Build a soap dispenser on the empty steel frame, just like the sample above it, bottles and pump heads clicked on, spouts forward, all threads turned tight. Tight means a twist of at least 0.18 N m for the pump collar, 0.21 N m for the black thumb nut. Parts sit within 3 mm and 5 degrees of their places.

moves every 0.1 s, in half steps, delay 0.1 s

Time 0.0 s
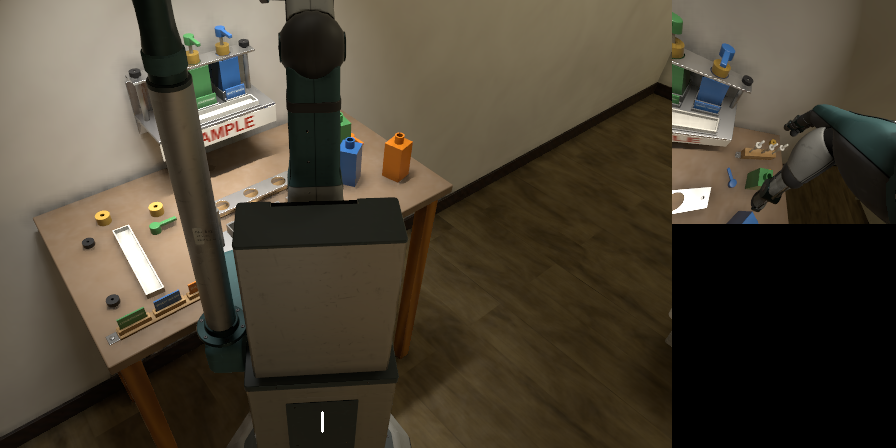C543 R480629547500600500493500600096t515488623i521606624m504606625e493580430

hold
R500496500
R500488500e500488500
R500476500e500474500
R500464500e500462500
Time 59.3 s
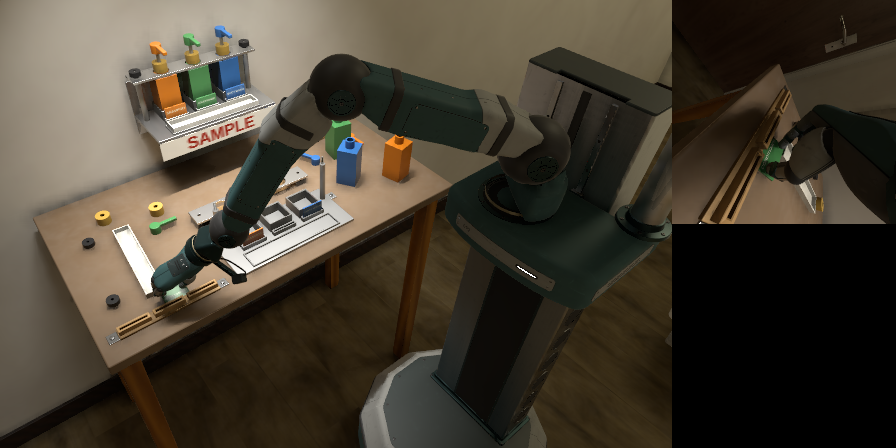C543 R416715430473588539415498447015t515526625i515568626m506543574e504595428

R500506500
R501508502
R503508501502500499500
R503508501
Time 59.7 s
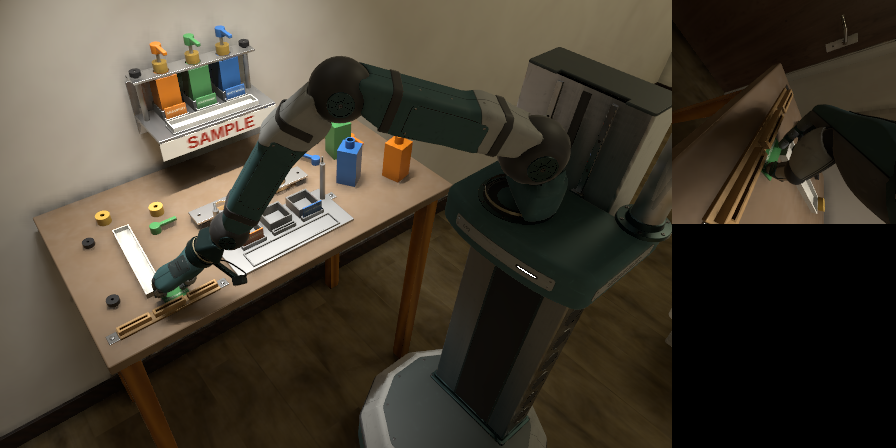C543 R416716430473588540415498447015t515526624i515568626m506543574e503596428

R502510499
R500508500
R500508500
hold
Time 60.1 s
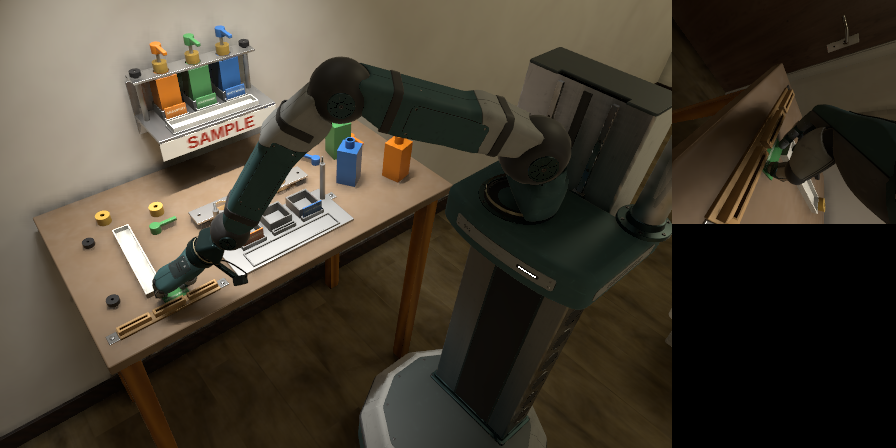C543 R417716430473588540416498446014t514527624i515568626m506543574e503596428

Rt502498500
Rt503498500
R504506502
R511504510499502498500
R517504515499504498500t504498501i501500500
R519504519
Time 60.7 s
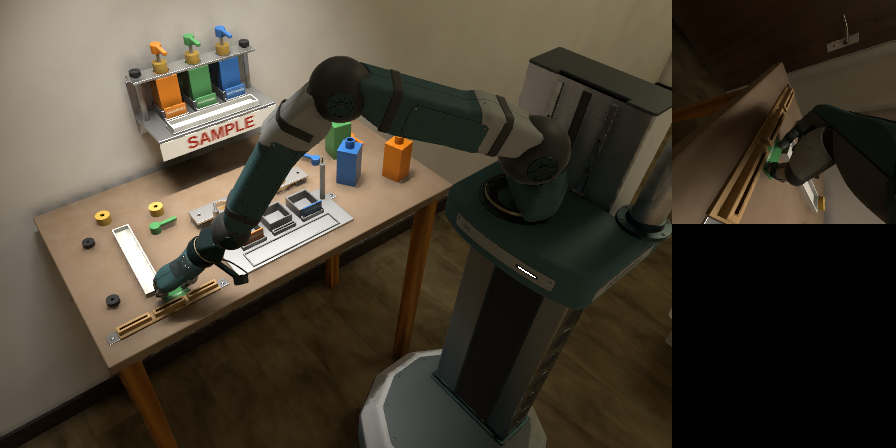C543 R417716431473588540415498447014t514526624i515568626m506543574e503596428

R518504521500504500500
R514504522500504500500i500500499
R509504525499504498500
R501504528499506498500t499500500i499500500
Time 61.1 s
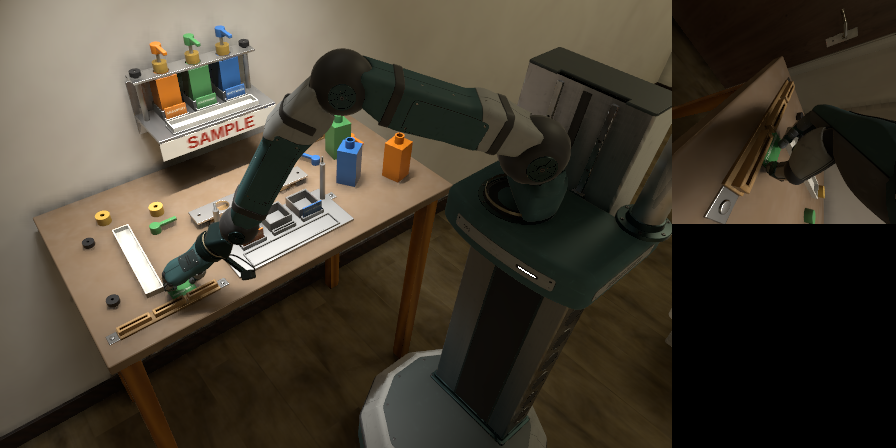C543 R421716435474588541414498449015t517525625i516568625m506543574e504594430

R497502525495510496500t498502499
R498502523488516493500t499509498i501494499m500500498
R499502520484520494500t500515496i502487496m500500497
R499502517481522493500t499498500i500500501m500500501
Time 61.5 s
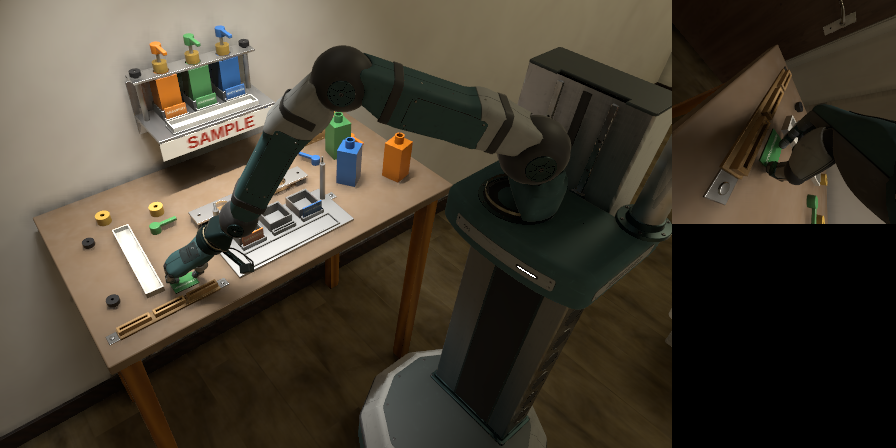C543 R421716440479590538410498456013t516528624i515568625m506543574e504594433

R499502513480524491500t499495501m500500502
R498502508480524491500t499491502i499509503
R499504506481524493500t500496501i499508501
R498506504481524496500t500499500i499507501
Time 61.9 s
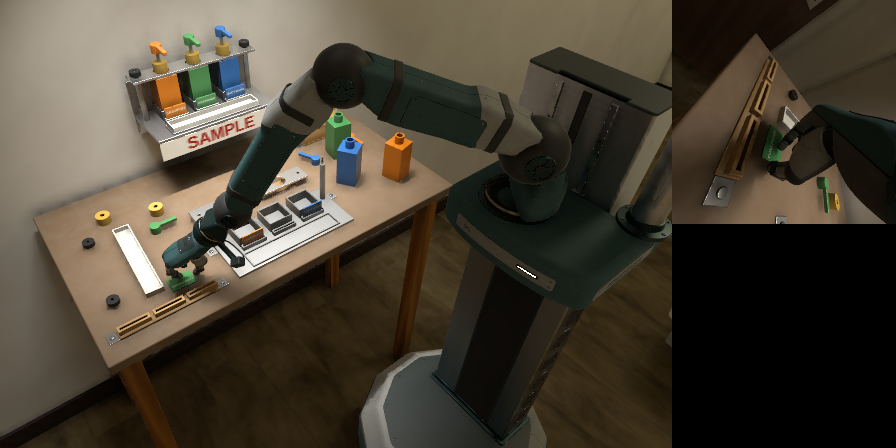C543 R421716442490596528404498472012t515527624i515565625m506543574e504594435

R498506504481526496500
R499506506481526496500i499505501
R500506507481526496500
R499506506482526497500i500504500
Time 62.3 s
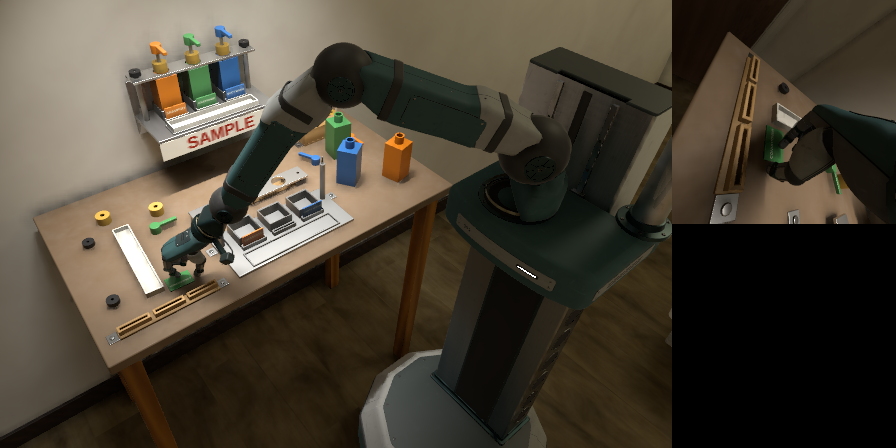C543 R421716442496599514400498491015t515526624i515568626m506543575e504594436

R500508504483526499500i500503500
R500508504481526500500i500502500
R502506506481526500500
R502506506481526500500i500501500
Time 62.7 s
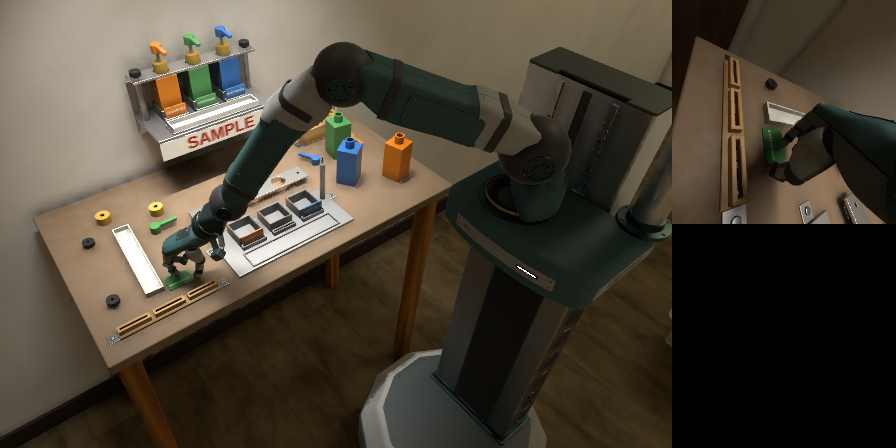C543 R421716442498600501401498510016t515526624i515570625m506543575e504595437

R502506506482526502500
R502506506482526505500i499500500
R503504505482526505500
R503504505482524505500i499499501
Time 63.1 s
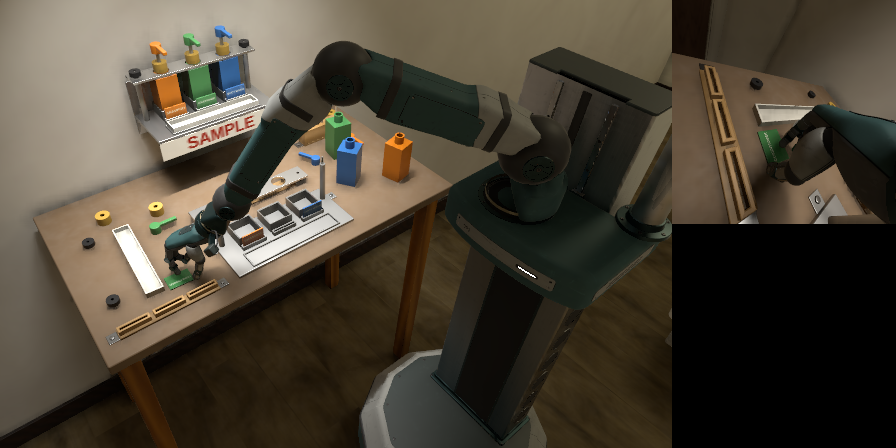C543 R421716443494599488404498529016t515526624i515570625m506543575e504595438

R503504505482524505500
R504504502481524507500
R506506501482524509500i500499500
R506506501480524510500
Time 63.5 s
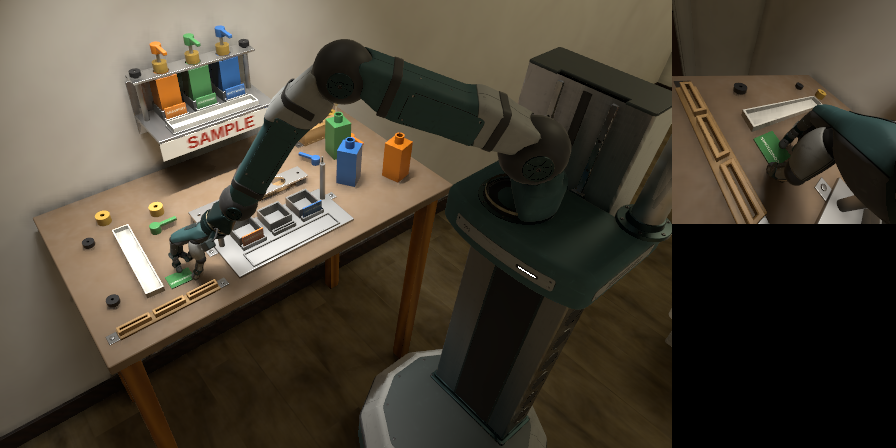C543 R421716443486596476411498546015t515526624i515569626m506543574e505594439

R504506502480524510500
R504506502481522512500
R506506501483520511500
R506506501485516510500
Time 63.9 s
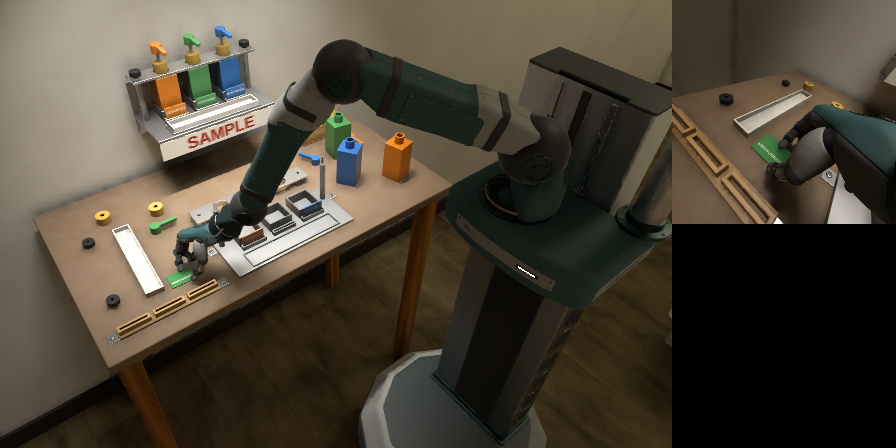C543 R421716444472590467421498561015t515526624i515568626m506543574e505595440

R503504501490512506500
R502504499493506504500i499500499
R502504499497504502500
hold
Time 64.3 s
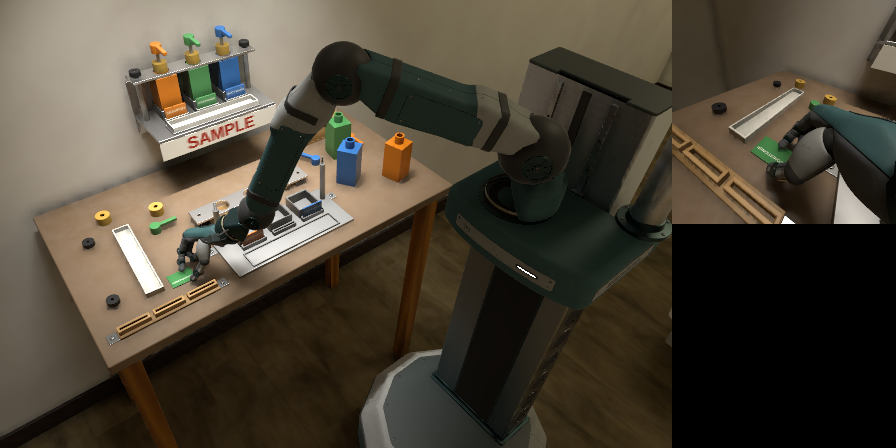C543 R421716444464585462427499568015t515526624i515567626m506543574e504596440

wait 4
Ri500501501
hold
hold
hold
R499474498t500494500i499508500
R499442498502498499500t500482500i500523499
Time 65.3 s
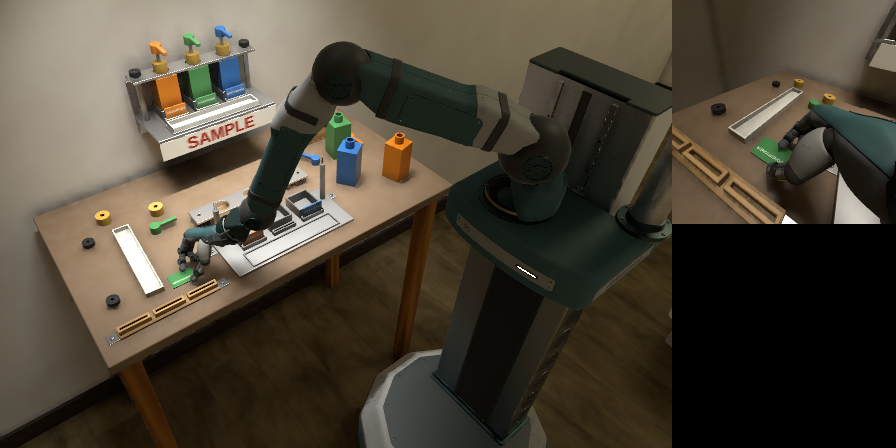C543 R422716444463585462427499569014t515526624i515567625m506543575e504596440

R499414498509490492500t500471500i500531499
R498400497517480486500t501469499i501530498
R495394496523476483500
R495394496521474482500t500489498
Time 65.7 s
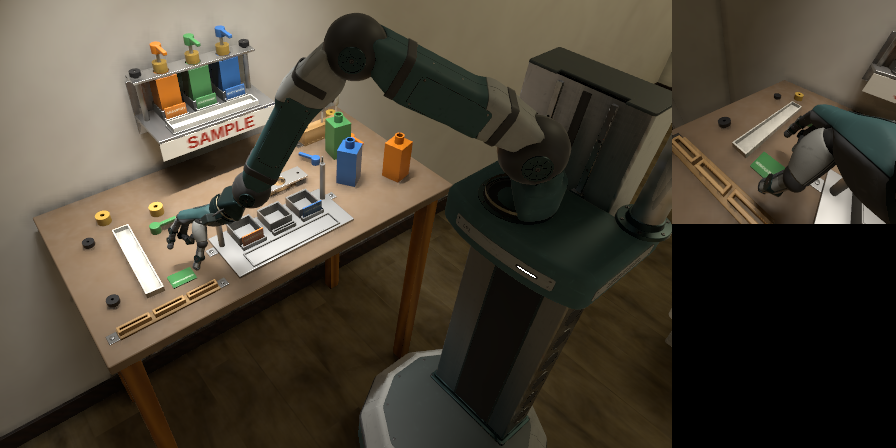C543 R422700444470589465422499563057t515499625i515599625m506543575e510582439

R496396498521474482500i500501500
R498404501520472483500
R503424508520472483500
R506444517520474483500
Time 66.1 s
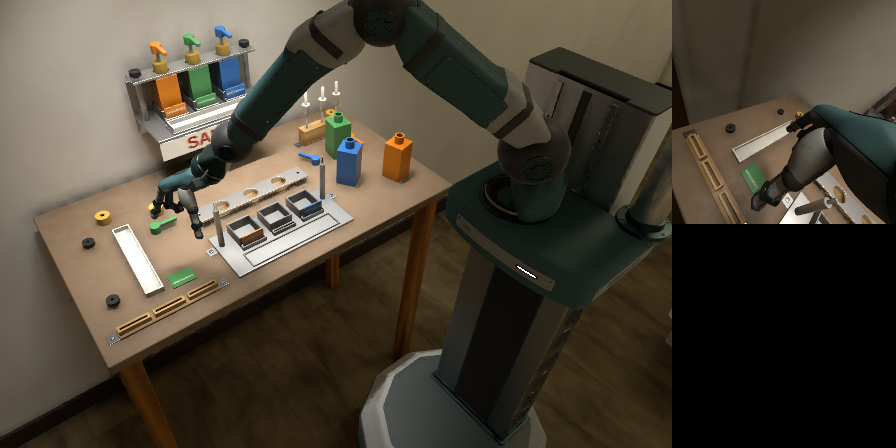C543 R422679444488596476412501547072t515488623i516606624m506543575e519569437

R514470529519474481500
R521488536518474479500
R523496540518472479500
R524498542516472480500
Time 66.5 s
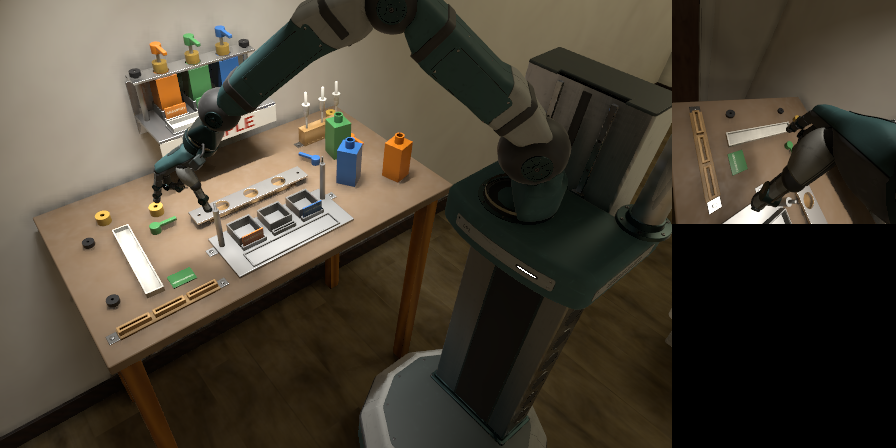C543 R425671450505599490405508529071t515488623i516605624m506543575e522565439

R524500542516472480500
R526502540514472481500
R528502539513470480500
R530502540511470481500
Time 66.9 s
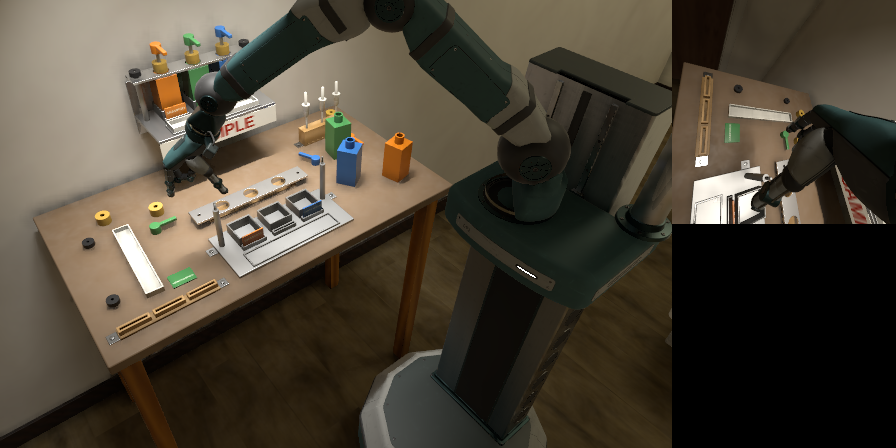C543 R431671459520598504402520510071t515488623i516605624m506543575e522566442

R529500538511470481500
R531500537509470480500
R531502537507470481500
R531502537507468481500
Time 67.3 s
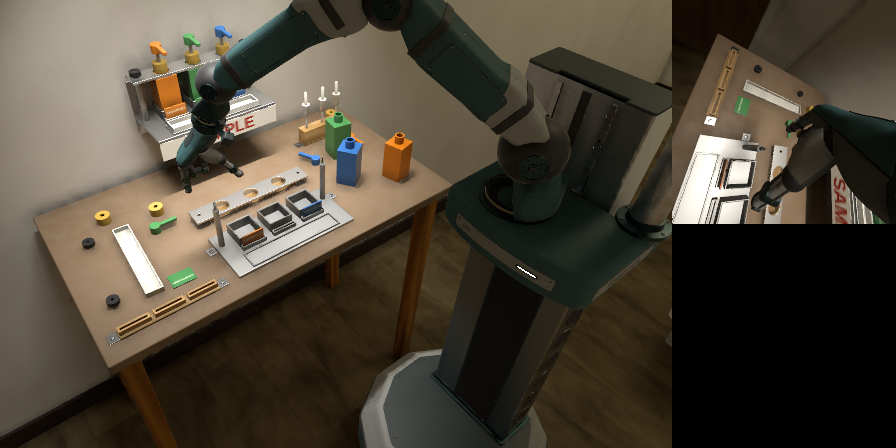C543 R438671468532593518406534490071t515488623i516605624m506543575e522567445

R533500536505468482500
R534500535504468481500
R534500535503468482500
R536502534501468483500
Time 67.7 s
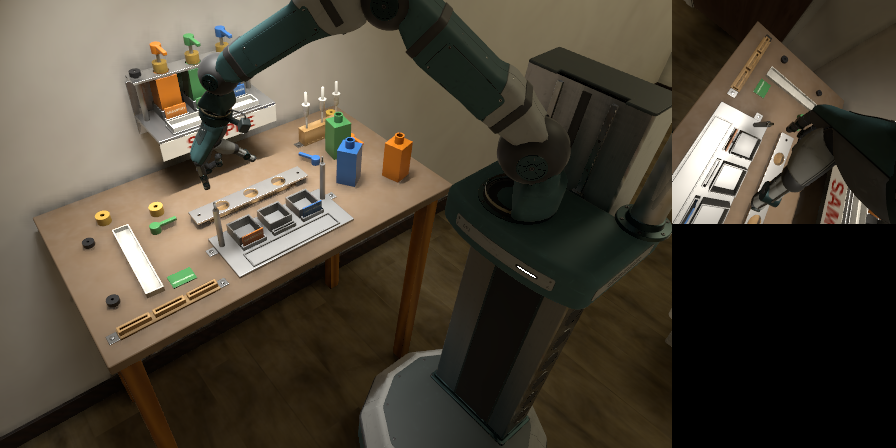C543 R446671476538587531417547470071t515488623i516605624m506543575e522568448

R537502531500466481500
R537502531498466482500
R535500530496468483500
R537500528496468483500
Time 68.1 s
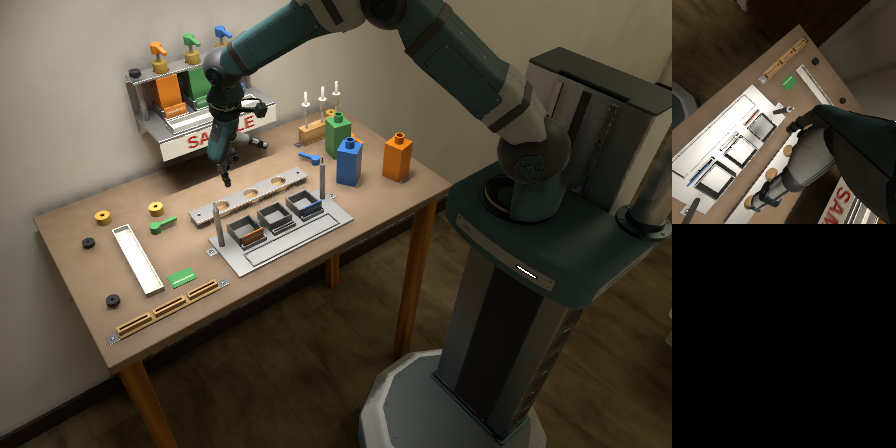C543 R454671483540582541434557451071t515488623i516605624m506543575e522569452

R538500530495466484500
R539500527493466485500
R541500526493468485500
R541500526490468485500
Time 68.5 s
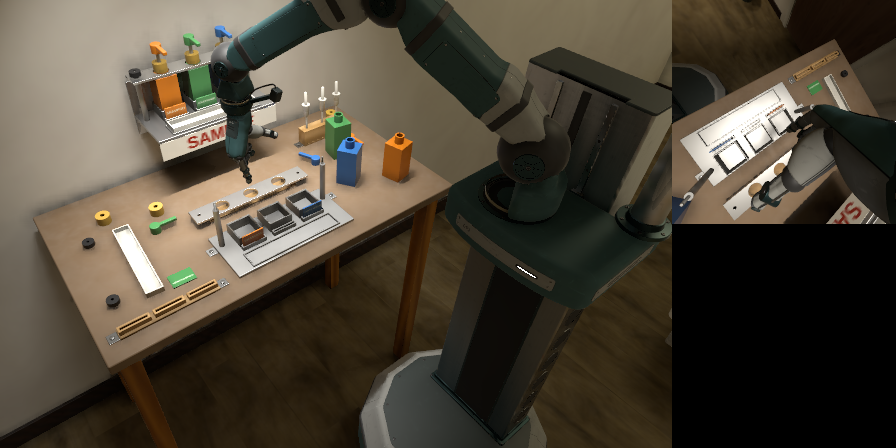C543 R462671490538579548455561435071t515488623i516605624m506543575e523569455

R539498525489468486500
R539500525487468487500
R540500522487468487500
R540500522485468488500
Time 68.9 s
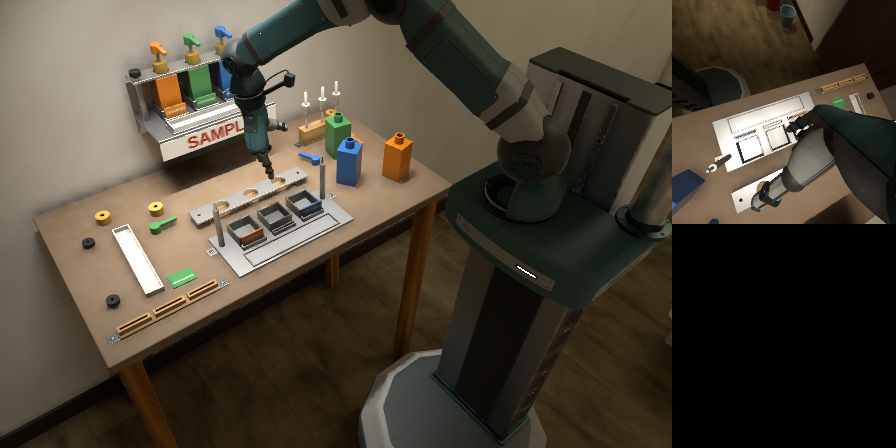C543 R470671496534580550479558421071t515488623i515605624m506543575e525570458

R540498522484468489500
R542498521482470490500
R542500518482470490500
R542500518480470491500
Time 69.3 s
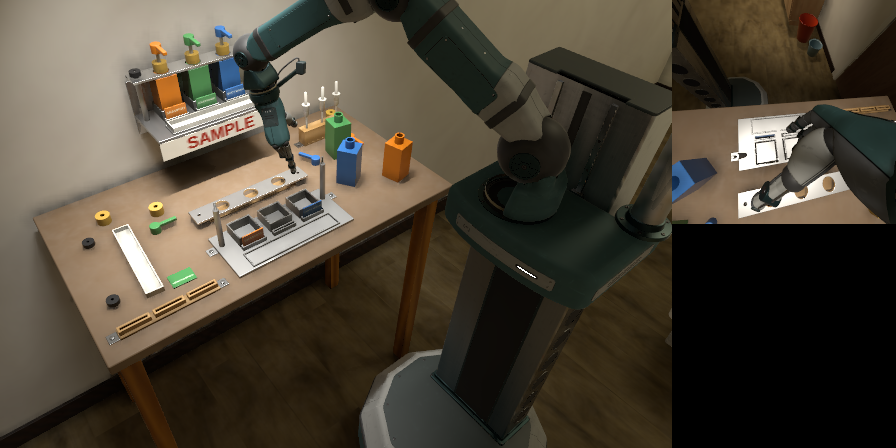C543 R479671501528583548504549413071t515488623i515605624m506543575e527570462

R542498518479470492500
R542498518478472495500
R541500516476472496500
R541498516476472496500
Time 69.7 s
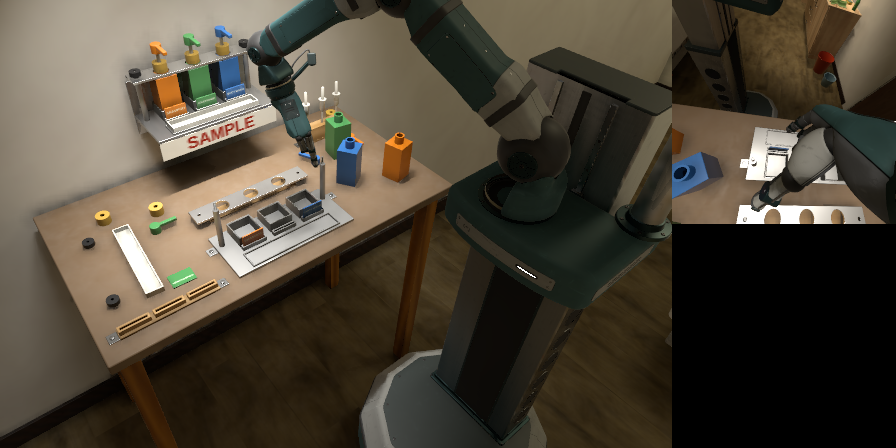C543 R489671505522589540526534409071t515488623i515605624m506543575e529570466

R541498516475474497500
R542498514473476498500
R541500512474476500500
R538500511474478500500
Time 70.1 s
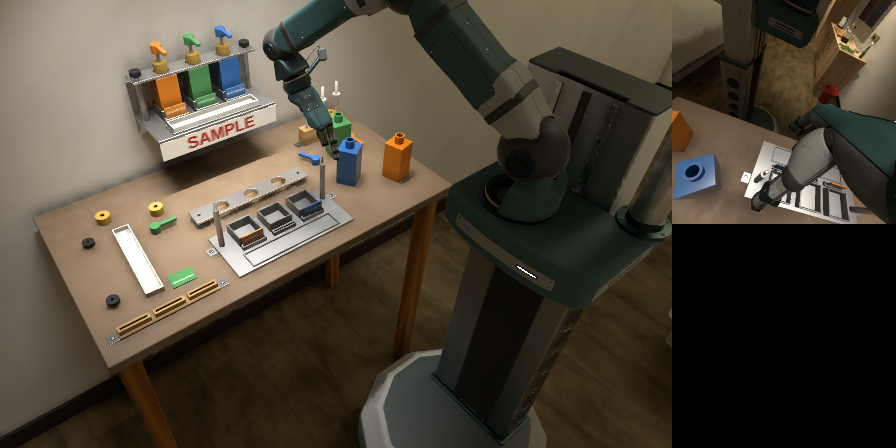C543 R498671508517595526544516412071t515488623i515605624m506543575e532570471

R530500509478484500500
R520500506484488501500
R513500501489492502500
R510498501494496502500
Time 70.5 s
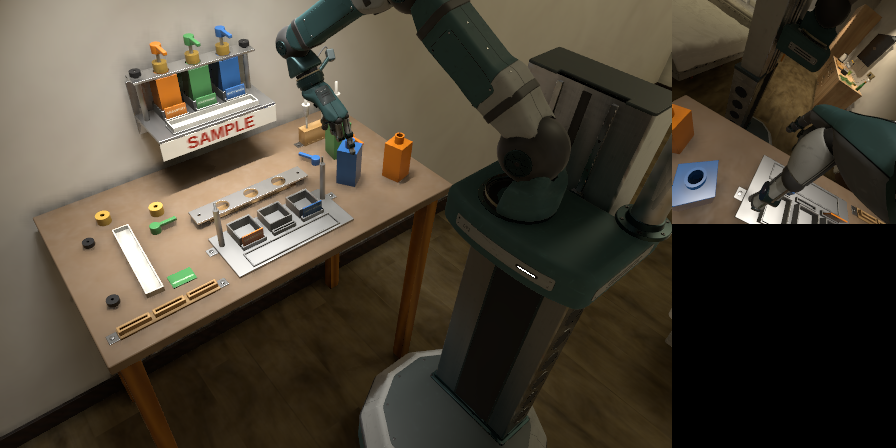C543 R505671510513598511556502417071t515488623i515605624m506543575e534572475

R503498501497498499500
R500500500
R499502498500500500500
hold
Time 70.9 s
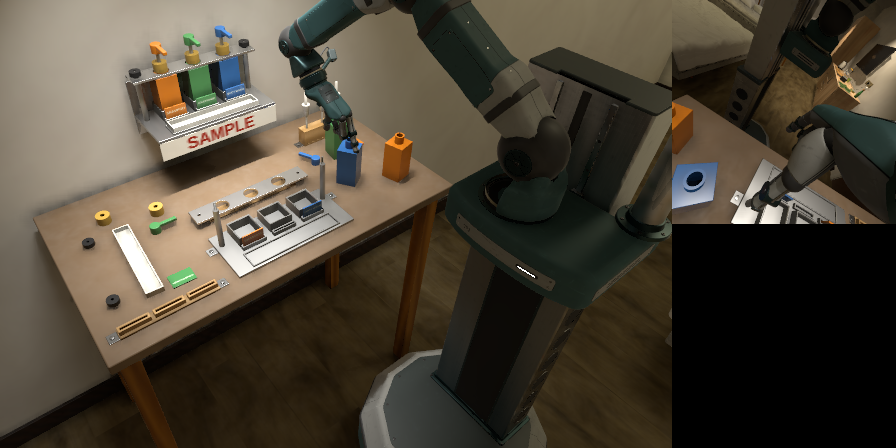C543 R506671510513599509558500418071t515488623i515605624m506543575e535572475

hold
hold
hold
B505500500
B513500500
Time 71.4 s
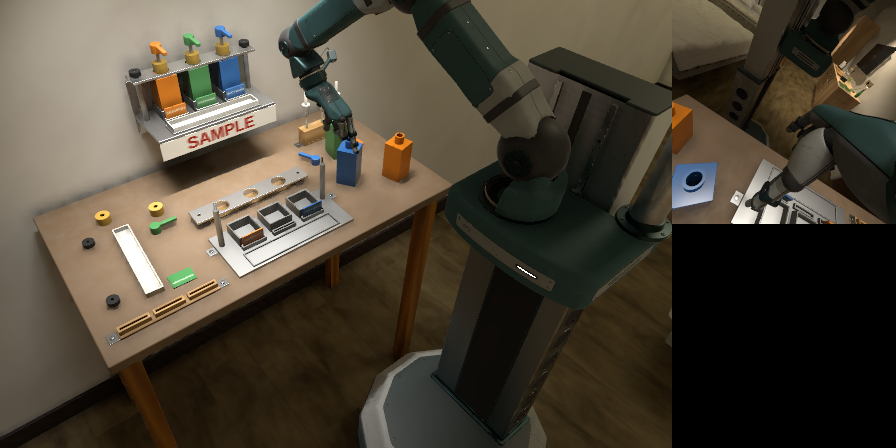C543 R506671510513599509558500418071t515488623i515605624m506543575e535572475

B522500500
B531500500
B540500500
B548500500
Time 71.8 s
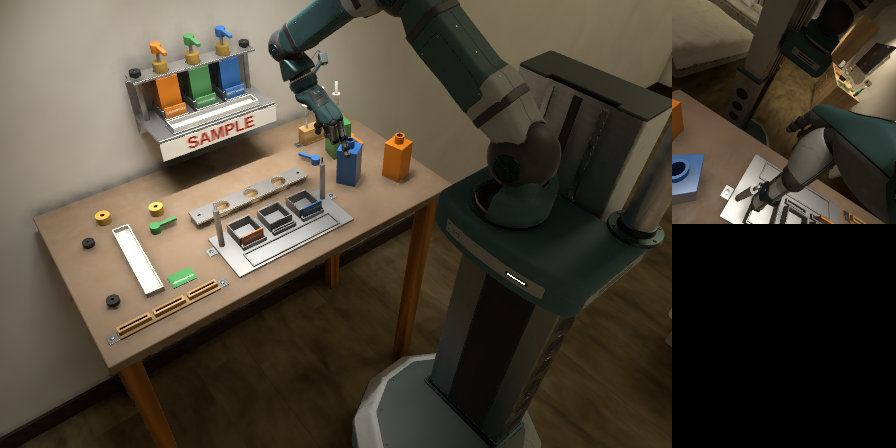C543 R499671505512599509558500418071t515488623i515605624m506543575e528572470

B554500500
B559500500
B564500500
B567500500
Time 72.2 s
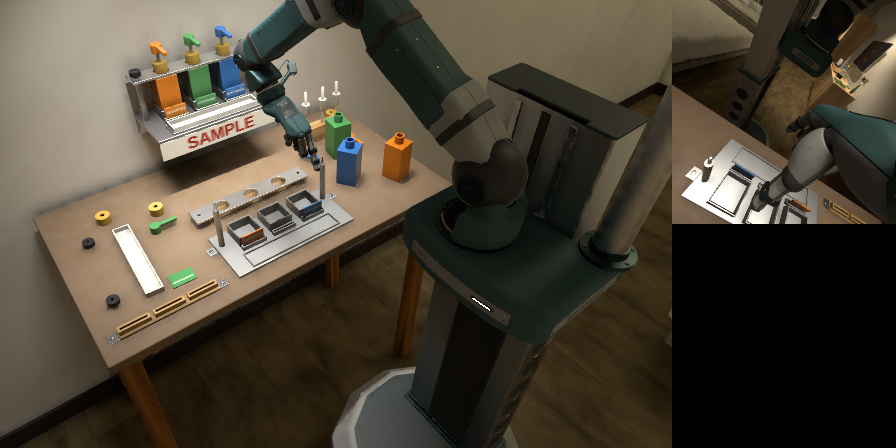C543 R481671491512599509558500418071t515488623i515605624m506543575e510572456

B570500499
B570500499
B569500500
B567500500
